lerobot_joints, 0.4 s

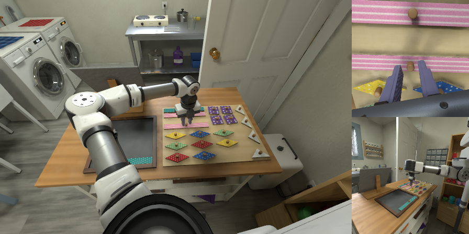R joints -26 95 99 103 87 80 -79, 694 -210 863, 0 0 -100, 5 -100 0, 26. Torso joints 640. Base. Camera 246 -22 1431, 65 -19 -74, -28 -96 0
{"j1.pos": -26.1, "j2.pos": 95.2, "j3.pos": 99.2, "j4.pos": 103.3, "j5.pos": 86.9, "j6.pos": 79.9, "j7.pos": -79.1, "grip.pos": 24, "t1.pos": 640.3, "forward.pos": 0.0, "left.pos": 0.0, "turn_left.pos": 0.0}

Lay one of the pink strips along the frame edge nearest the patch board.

{"j1.pos": -25.9, "j2.pos": 94.3, "j3.pos": 100.3, "j4.pos": 103.1, "j5.pos": 87.9, "j6.pos": 79.0, "j7.pos": -79.2, "grip.pos": 24, "t1.pos": 640.4, "forward.pos": 0.0, "left.pos": 0.0, "turn_left.pos": 0.0}
